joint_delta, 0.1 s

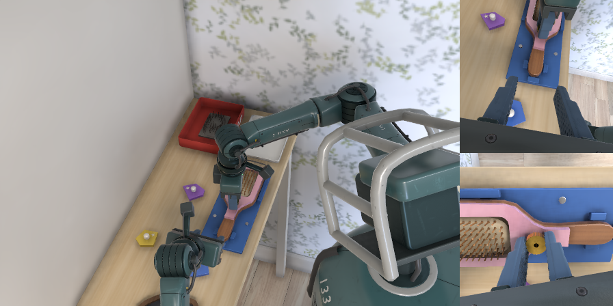R joints 74 55 -82 103 -99 86 -154, 455 -261 46, 0 1 -100, -36 93 1, 21. L joints 45 14 -49 105 -118 75 -17, 430 -93 119, 11 -73 -68, -99 -14 -1, 45. Torso joints 369. Base. Camera 21 513 1170, 34 -59 -73, -89 -45 -4

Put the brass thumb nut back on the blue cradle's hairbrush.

R489500514501495506728479
